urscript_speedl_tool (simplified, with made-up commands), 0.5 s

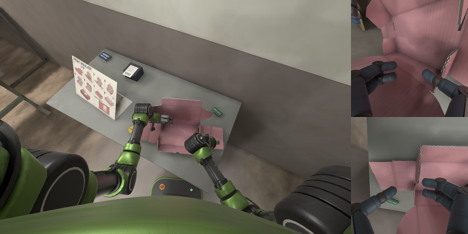R 168 853 275, 5 95 31, -100 5 0, 46, tips 0 -32 129, 12 31 131, -12 31 130. L -44 871 417, 75 66 4, -65 73 22, 46, tips 0 32 130, 12 -31 130, -12 -31 130. Base. Camera 971, 0 89 46, 100 0 0

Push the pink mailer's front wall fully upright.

right: speedl(in_tool([-0.056, -0.008, 0.069, 0.09, 0.14, 0.08]), a=5)
right: rq_move(163)
right: set_thumb([0.000, 0.000, 0.000])
right: set_index([0.000, 0.000, 0.000])
right: set_middle([0.000, 0.000, 0.000])
left: speedl(in_tool([0.001, -0.001, 0.000, 0.00, 0.00, 0.00]), a=5)
left: rq_move(139)
left: set_thumb([0.000, 0.000, 0.000])
left: set_index([0.000, 0.000, 0.000])
left: set_middle([0.000, 0.000, 0.000])
set_base([0.000, 0.000, 0.000])
